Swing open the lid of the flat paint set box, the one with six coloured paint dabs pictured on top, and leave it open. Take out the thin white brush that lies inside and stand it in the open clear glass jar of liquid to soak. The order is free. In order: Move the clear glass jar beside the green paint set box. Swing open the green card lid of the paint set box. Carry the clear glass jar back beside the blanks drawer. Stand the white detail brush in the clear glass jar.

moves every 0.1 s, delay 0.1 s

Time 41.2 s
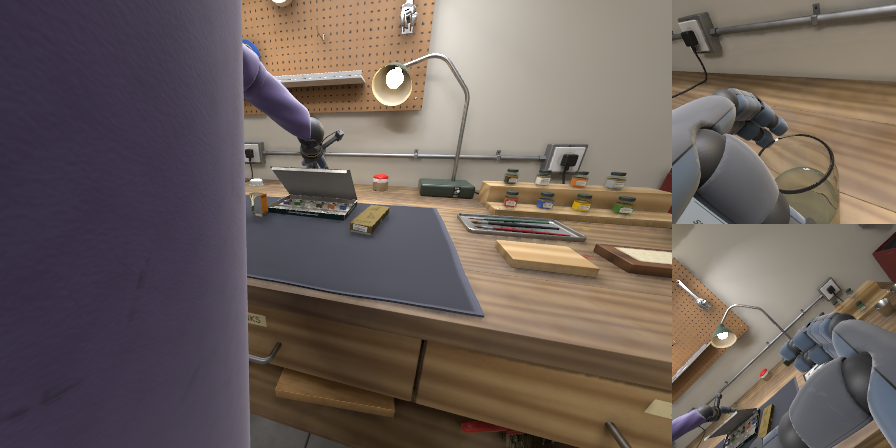C522 R578470238428508569570503572083t517489604i526592607m507592607e573523145 L488534441535588533554510416082t517511604i526408606m507408606e448468348 E560521

R498501497e506498492 L498500498e496507501
Re501497497
hold
hold
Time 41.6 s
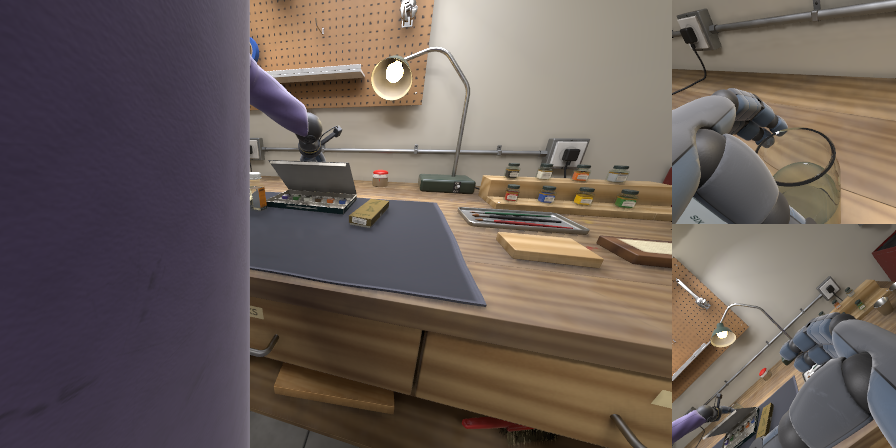C521 R577466238428508569569503572083t517489604i526592607m507592607e576518143 L487530441535588533555510417082t517511604i526408606m507408606e446465348 E560521

hold
E457500
hold
hold
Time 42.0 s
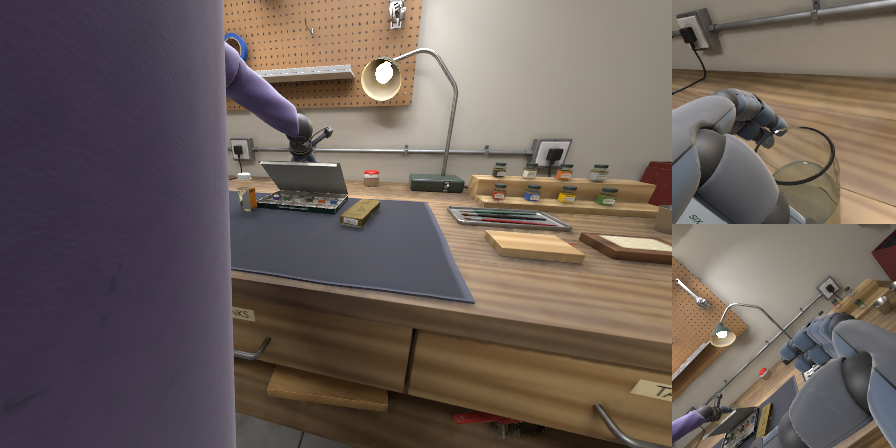C522 R576466241426508567567503574083t517489604i526592607m507592607e577518146 L479530441534588534557510418082t517511604i526408606m507408606e441465347 E554521

hold
hold
hold
hold
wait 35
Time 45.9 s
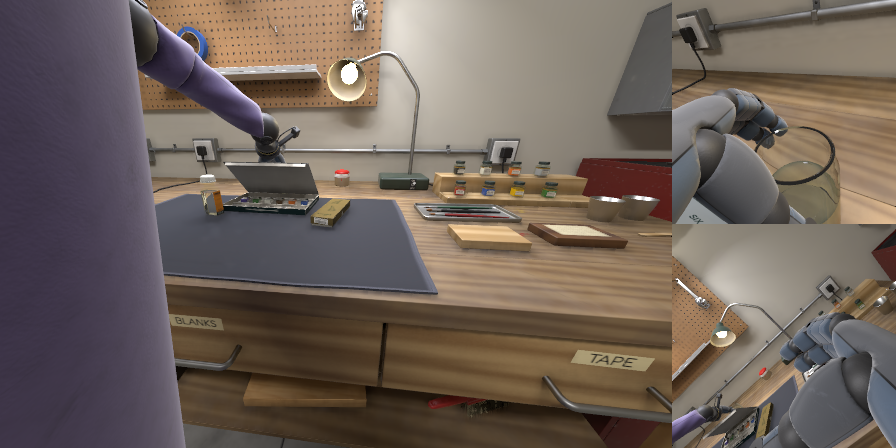C521 R576467248418508557558503582083t517489604i526592607m507592607e588520154 L455531435530588538567510426082t517511604i526408606m507408606e429466337 E552521

hold
L502501500t500489502i500510500m500510500
L504505502i500512500m500512500
L503504501t500491501i500512500m500512500
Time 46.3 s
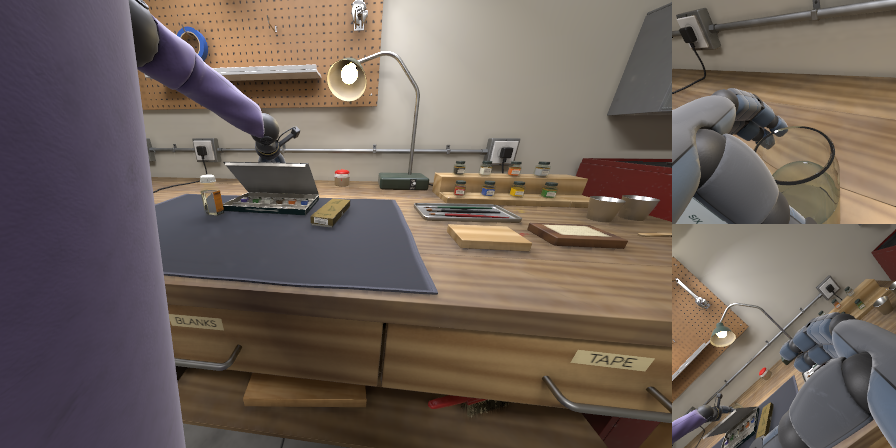C521 R576467248418508557558503582083t517489604i526592607m507592607e588520154 L456532436530588538567509426077t517506605i526413607m507413607e431467338 E552521

L501500499t500494500i500505500m500505500
Lt500496500i500497500m500505500
L500497498t500496501i500503500m500501500
L500492498t500489501i500509500m500504500
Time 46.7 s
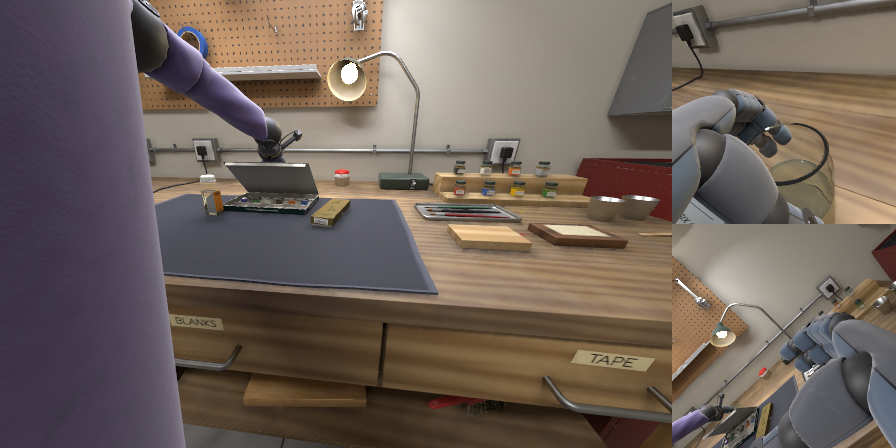C521 R576467248418508557558503582083t517489604i526592607m507592607e588520154 L456533437530588538567510426065t517499606i526419607m507419607e432468338 E552521

L500484497t501482500i500514499m500507500
L498469494501499500500t501481500i500514499m500507500
R499499498 L497456490t502480500i500514499m500507500
L496451484i500515499m500508500
